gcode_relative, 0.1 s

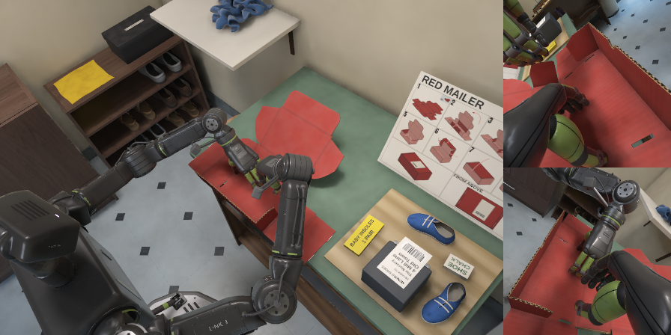R 553 -86 115, -1 6 -100, 12 99 5, 27, tips 15 26 124, 21 68 125, 4 69 126, -12 68 121, -28 71 110. L 556 51 16, 0 -1 -100, -2 100 -1, 78, tips 17 1 124, 21 -92 125, 4 -92 125, -12 -94 122, -28 -95 107. Base. Camera 222 -609 1025, 30 54 -79, 74 -66 -17

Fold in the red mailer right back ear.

T1 G91 G1 X-2.3 Y4.1 Z-13.0 A-0.6 B-0.2 C2.5 S25.1
T1 M100 (thumb) -0.3 -1.3 0.1
T1 M100 (index) 1.1 0.8 0.0
T2 G91 G1 X0.0 Y0.0 Z0.0 A0.0 B0.0 C0.0 S76.1
